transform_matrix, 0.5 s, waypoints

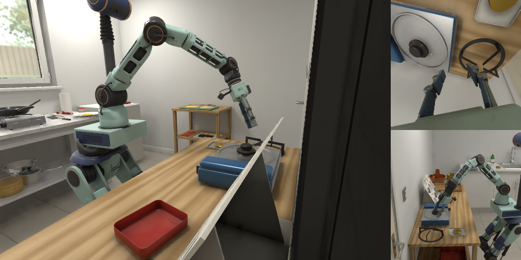R 653 163 156, 43 -17 -89, -29 90 -31, 66. Base. Camera 753 -789 354, -35 91 -24, 93 36 -2
matrix: -0.854 -0.294 0.430 0.653 -0.395 0.904 -0.165 0.163 -0.340 -0.311 -0.888 0.156; gripper: 0.066
base: 0.000 0.000 0.000

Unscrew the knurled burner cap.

matrix: -0.817 0.475 0.327 0.653 0.459 0.879 -0.129 0.123 -0.349 0.045 -0.936 0.155
